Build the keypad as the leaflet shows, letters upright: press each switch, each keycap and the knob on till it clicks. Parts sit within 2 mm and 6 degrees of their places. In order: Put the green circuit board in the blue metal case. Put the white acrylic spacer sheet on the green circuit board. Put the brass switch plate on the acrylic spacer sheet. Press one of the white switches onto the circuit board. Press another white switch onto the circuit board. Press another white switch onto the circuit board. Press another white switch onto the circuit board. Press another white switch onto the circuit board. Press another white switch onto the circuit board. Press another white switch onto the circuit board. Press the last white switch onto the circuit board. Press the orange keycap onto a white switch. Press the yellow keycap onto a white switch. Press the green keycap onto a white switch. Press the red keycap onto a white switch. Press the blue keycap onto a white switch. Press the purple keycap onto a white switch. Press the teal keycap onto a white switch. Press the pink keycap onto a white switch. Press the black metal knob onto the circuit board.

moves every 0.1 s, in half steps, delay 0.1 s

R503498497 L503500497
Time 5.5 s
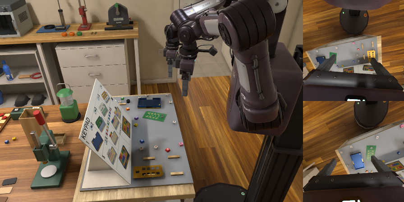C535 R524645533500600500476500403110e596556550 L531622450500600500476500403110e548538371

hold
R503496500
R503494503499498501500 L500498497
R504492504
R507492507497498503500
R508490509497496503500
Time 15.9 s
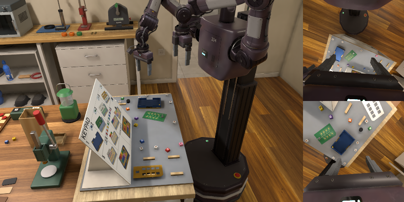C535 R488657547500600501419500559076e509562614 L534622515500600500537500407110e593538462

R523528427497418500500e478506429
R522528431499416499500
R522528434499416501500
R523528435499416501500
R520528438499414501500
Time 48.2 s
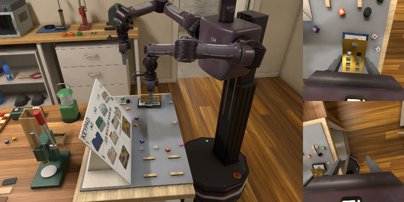C535 R455658598500600500503500600078e514580641 L495689535499600500503500600069e535594478

L483514500500502497500
L489520500
L499520501
L504516499
L504510496
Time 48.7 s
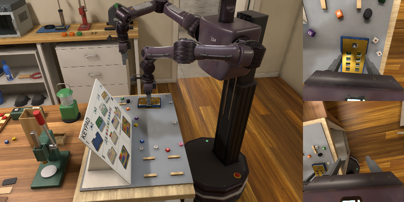C535 R455658598500600500503500600078e514580641 L492695535501600500504500600069e534597481

L503506497
L501504499
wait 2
L503500500500500500510
L503498500500500500507
hold
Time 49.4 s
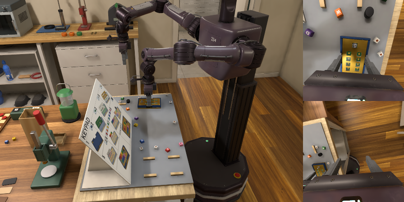C535 R455658598500600500503500600078e514580641 L492695535501600500504500600069e534598480

hold
hold
hold
L503498497
hold
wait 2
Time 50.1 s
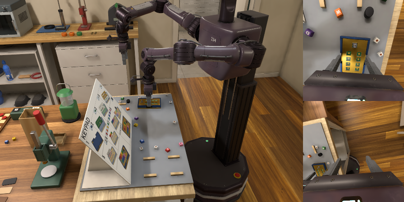C535 R455658598500600500503500600078e514580641 L492695535501600500504500600076e534597480

L504484499
L510468499500500500460
L528460500499502501460
L554458503500504500460
L578464505500506500500e510472470
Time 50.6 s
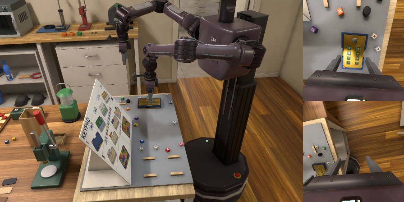C535 R454658598500600500503500600078e514580641 L498687535500600500505500600076e535593476

L595478505500508500500e513462476
L598492505500508500460e510472485
L589502505501506499462e506492486
L568508506501504499500
L547514502
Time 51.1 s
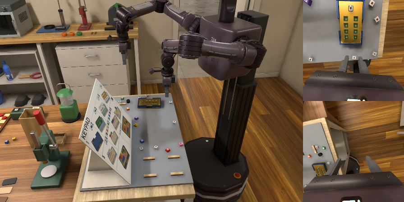C535 R455658598500600500503500600078e514580641 L522686537500600500511500599011e537587471

L525512500499502499500
L511508500
L506504500
hold
hold
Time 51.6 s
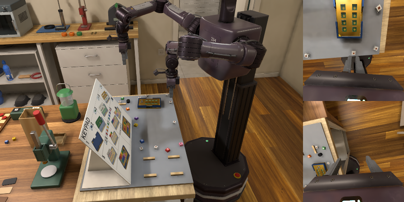C535 R455658598500600500503500600078e514580641 L524688537501600500512500599011e537589471

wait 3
L503516500
L503534500501500501500
L501538499
L503534497
L503522497
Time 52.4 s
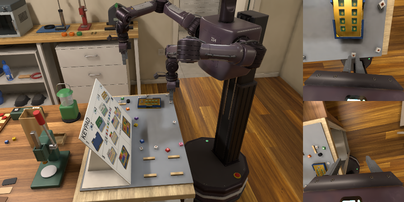C535 R455658598500600500503500600078e514580641 L524695537500600500512500599011e536593472

L503510500
hold
hold
L501498499500500500488
hold
hold
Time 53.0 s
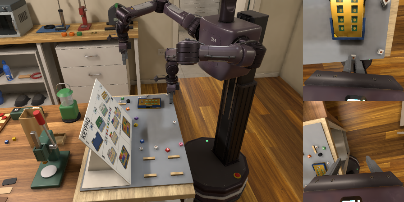C535 R455658598500600500503500600078e514580641 L524697537500600500512500599011e536594472

hold
hold
hold
L501482499
L497464497500498500500
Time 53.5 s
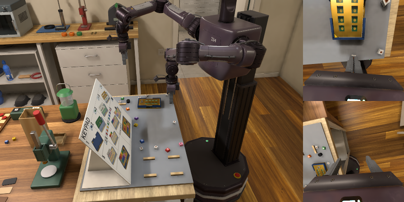C535 R455658598500600500503500600078e514580641 L524696537500600500512500599003e536593472

L477452491500496500500
L456450484500494500500
L434462478500492500500
L422480475500492500500
L432496477500492500500
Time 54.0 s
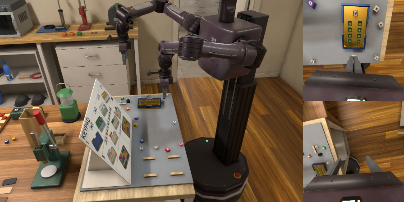C535 R455658598500600500503500600078e514580641 L508685532501600500505500600003e537588470

L452506483499494501500
L477508491
L494506497
hold
L501500499
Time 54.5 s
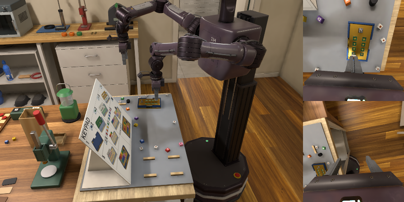C535 R455658598500600500503500600078e514580641 L503687531500600500503500600003e537589471

hold
hold
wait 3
L503508497
L503520497
L501522499
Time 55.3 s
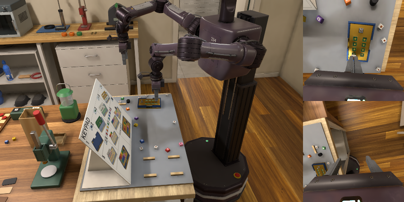C535 R455658598500600500503500600078e514580641 L503689530500600500503500600003e536590471

L503516500501500501500
L503514500
L503512497
L501510499
L501512499
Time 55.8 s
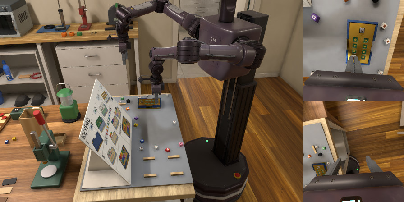C535 R455658598500600500503500600078e514580641 L503693531500600500503500600003e536593472

L503518500
L503522500
L501522499
hold
hold
L503510497500500497510e499500507
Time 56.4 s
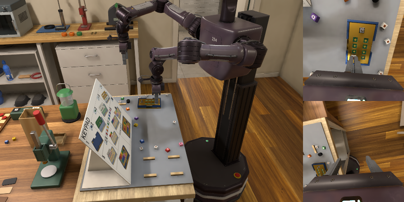C535 R455658598500600500503500600078e514580640 L503694531499600500503500600003e536593472

L503500497501500499507
L503498497500500500500
hold
hold
hold
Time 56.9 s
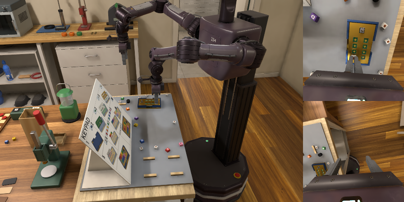C535 R454658598500600500503500600078e514580641 L502693531500600500503500600009e536592472

hold
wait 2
L504484499
L507468493500502500503
L519462470500508500503
L532466447500512500503
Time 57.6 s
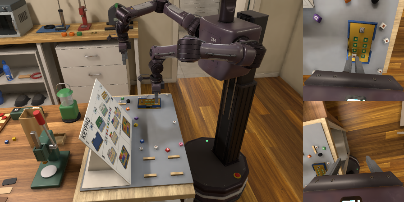C535 R454658598500600500503500600078e514580641 L503689529500600500505500600009e538588468

L543472427500516500500
L552480413500520500500
L556490406500522500500
L556498406500522500500e557484421
L552504413500520500500e556488434
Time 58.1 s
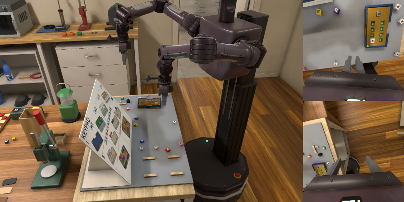C535 R455658598500600500503500600078e514580641 L516684507500600500523500597012e551582446

L546510424500518500500
L535514441499514499500
L524518459499508499500
L513514479500504500500
L507508493
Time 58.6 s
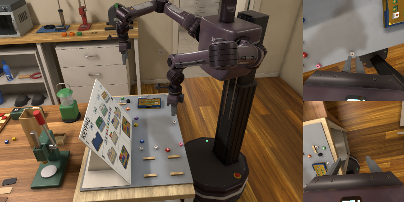C535 R455658598500600500503500600078e514580641 L525687490500600500535500594012e561583435

L503504497
hold
hold
hold
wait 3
L504516499
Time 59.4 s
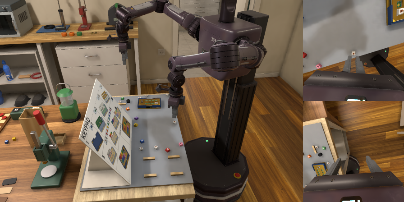C535 R455658598500600500503500600078e514580641 L525688490500600500535500593012e561583435

L504532499
L503538500
L503534500
L501520499
L501508499
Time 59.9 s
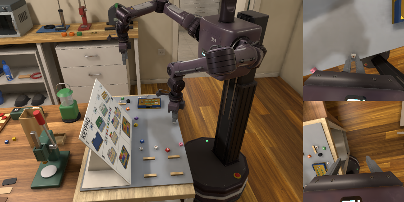C535 R454658598500600500503500600078e514580641 L526696490500600500535500594012e558588435

L503502500
hold
L503500500500500500487
hold
hold
hold
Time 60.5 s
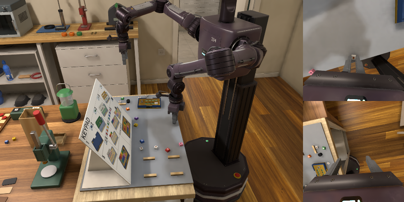C535 R455658598500600500503500600078e514580641 L526697490500600500535500594004e558589435

hold
hold
hold
hold
L503482500
L499464504
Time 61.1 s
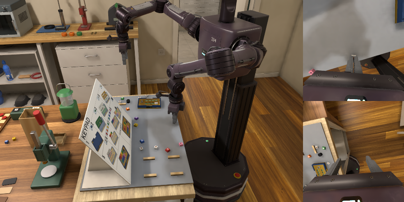C535 R455658598500600500503500600078e514580641 L526697490500600500535500594003e558588435

L486454522500494500500e490470521
L471452545500488500500e473474538
L454456570500484500500
L443468587500480500500
L438480594500478500500
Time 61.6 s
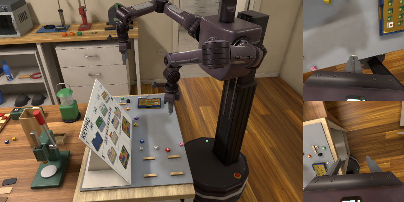C535 R455658598500600500503500600078e514580641 L517685502500600500526500597003e550583447

L438490594500478500500
L441498589500480500500
L448506579501482501500
L461512560500486503500
L477516539500490503500e483514551
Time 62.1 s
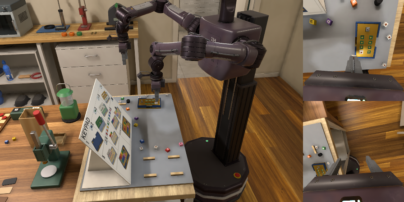C535 R454658598500600500503500600078e514580641 L501684527501600500507500600003e537588470

L488514520501494501500
L497508506
hold
L503500497
hold
